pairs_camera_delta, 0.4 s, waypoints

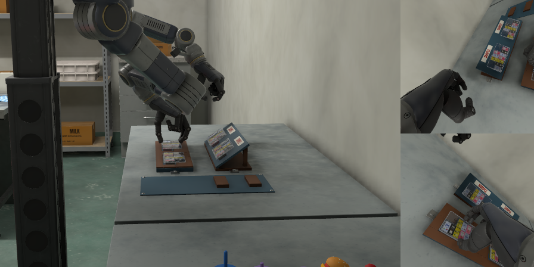R -90 16 1836, 0 98 19, 100 -2 8, 47, tips 15 15 125, 23 76 126, 6 76 125, -10 40 66, -22 39 59. L 34 -107 2008, 0 98 19, -85 -10 51, 10, tips 18 -29 107, 17 -65 108, 7 -43 74, -10 -40 66, -22 -39 59. Base. Camera 407, 0 -98 -19

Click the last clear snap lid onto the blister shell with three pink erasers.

R: position x=+0 y=+0 z=+0 grip=-8 thumb thumb_x=+0 thumb_y=+5 thumb_z=+0 index index_x=+0 index_y=-3 index_z=-1 middle middle_x=+0 middle_y=-3 middle_z=-1 ring ring_x=+1 ring_y=+0 ring_z=+0 little little_x=+1 little_y=+1 little_z=+0 | L: position x=+0 y=+0 z=+0 thumb thumb_x=+0 thumb_y=+0 thumb_z=+0 index index_x=+0 index_y=+0 index_z=+0 middle middle_x=+0 middle_y=+0 middle_z=+0 ring ring_x=+0 ring_y=+0 ring_z=-1 little little_x=+0 little_y=+1 little_z=+0
